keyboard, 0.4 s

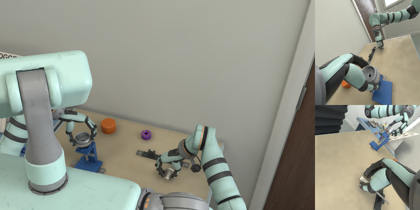R 45 903 749, -2 100 -6, -95 0 30, 20, tips 13 24 103, 18 56 105, 3 58 105. L -228 794 799, 18 94 -27, -91 5 -42, 47, tips 12 -9 104, 18 -67 105, 4 -69 105. Base. Camera 931, 1 63 78, 100 -1 0

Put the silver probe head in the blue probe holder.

R> f4 z6 thumb 0 -5 1 index 0 3 0 middle 0 0 1 L> f13 x15
